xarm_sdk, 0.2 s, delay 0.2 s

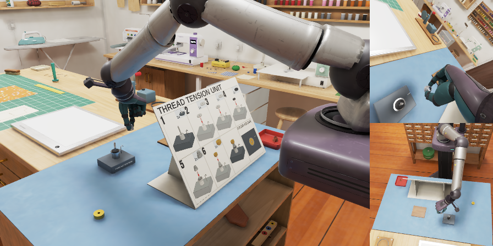R 713 54 133, 0 -1 -100, 47 -89 0, 6, tips 15 31 124, 16 60 126, 7 44 65, -10 42 58, -22 41 52. Base. Camera -51 661 546, 60 -70 -39, -76 -65 -1
arm.set_servo_cartesian([712.8, 53.9, 132.8, 179.8, 0.2, 27.7])
arm.set_gripper_position(51)
arm.move_thumb(15.4, 31.4, 124.2)
arm.move_index(15.5, 60.1, 125.6)
arm.move_middle(6.7, 44.2, 64.8)
arm.move_ring(-9.8, 41.8, 57.6)
arm.move_little(-21.8, 41.2, 52.1)
base.move(0.0, 0.0, 0.0)

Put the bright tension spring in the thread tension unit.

arm.set_servo_cartesian([721.0, 118.3, 120.1, 179.8, 0.2, 33.3])
arm.set_gripper_position(0)
arm.move_thumb(16.1, 39.0, 122.2)
arm.move_index(16.4, 53.4, 123.7)
arm.move_middle(6.5, 44.1, 65.4)
arm.move_ring(-9.9, 41.2, 57.8)
arm.move_little(-21.5, 41.3, 52.0)
base.move(0.0, 0.2, 0.0)
